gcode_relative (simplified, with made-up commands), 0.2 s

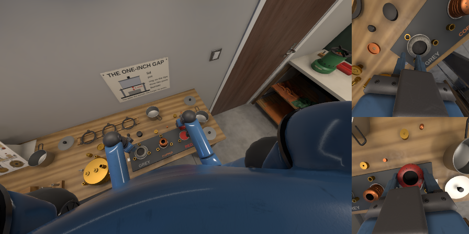R 447 -137 107, 31 5 -95, 16 -99 0, 64. L 348 214 111, 7 -10 -99, -76 -65 1, 27. Base. Camera 94 -15 859, 48 -11 -87, -22 -98 0

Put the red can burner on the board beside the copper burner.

T1 G91 G1 X-37.9 Y-3.8 Z-18.8 A0.2 B0.3 C0.5 S60.5
T2 G91 G1 X11.7 Y51.8 Z8.8 A-1.2 B-1.2 C4.4 S27.4
